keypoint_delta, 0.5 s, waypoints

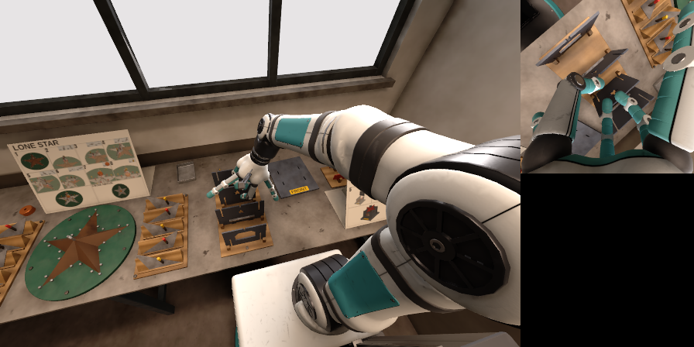R -60 535 382, -38 92 -9, -22 0 97, 26, tips 0 -21 146, 113 -36 129, 12 17 147, -12 17 147, -113 -36 129. Base. Camera 750, 0 76 65, 100 0 0

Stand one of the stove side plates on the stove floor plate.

R495554491497500511502500487t500507497i498500502m495493497r505493497l502500502 B500500500
